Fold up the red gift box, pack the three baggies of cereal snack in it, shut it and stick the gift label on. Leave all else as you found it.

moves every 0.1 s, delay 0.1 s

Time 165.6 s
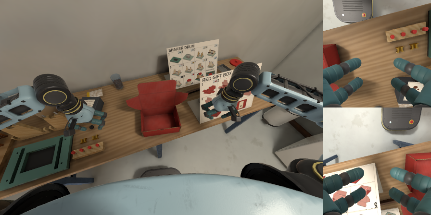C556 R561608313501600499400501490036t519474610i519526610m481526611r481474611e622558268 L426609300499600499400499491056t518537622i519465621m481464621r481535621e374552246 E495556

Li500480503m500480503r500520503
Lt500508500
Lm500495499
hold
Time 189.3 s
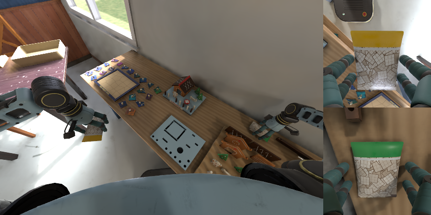C556 R654658315500600500424500435093t519445631i519555631m481555631r481445631e625559259 L427609299500600500400500491074t519545631i519454631m481454631r481545631e373552244 E495556

hold
hold
Rt500505500i500496500m500496500r500504500
hold
Rt500505500i500496500m500496500r500504500
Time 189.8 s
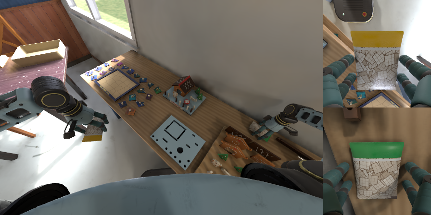C556 R654659315500600500424500435091t519446631i519554631m481554631r481446631e625560259 L427609299500600500400500491074t519545631i519454631m481454631r481545631e373552244 E495556

Rt500505500i500496500m500496500r500504500
Rt500505500i500496500m500496500r500504500
Rt500505500i500496500m500496500r500504500
Rt500501500i500500499m500496500r500504500
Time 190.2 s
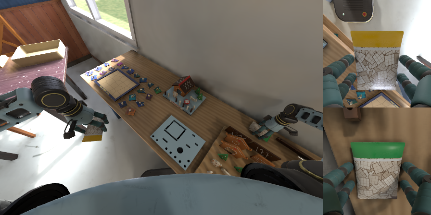C556 R654659315500600500424500435080t519453631i519550631m481549631r481451631e625560259 L427609299500600500400500491074t519545631i519454631m481454631r481545631e373552244 E495556

Ri500501500m500501500r500504500
Rm500501500r500499500
Rt500504500i500493501m500494500r500504500
Rt500508500i500487500m500488500r500510500
Ri500487500m500488500r500511500
Ri500489500
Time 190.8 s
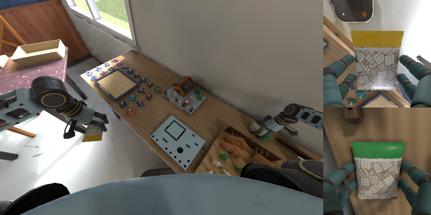C556 R654659315500600500424500435076t519455631i519547631m481547631r481454631e625560259 L427609299500600500400500491074t519545631i519454631m481454631r481545631e373552244 E495556

Rt500507500
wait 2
R500489499
R500478499
R499462499
R499449499
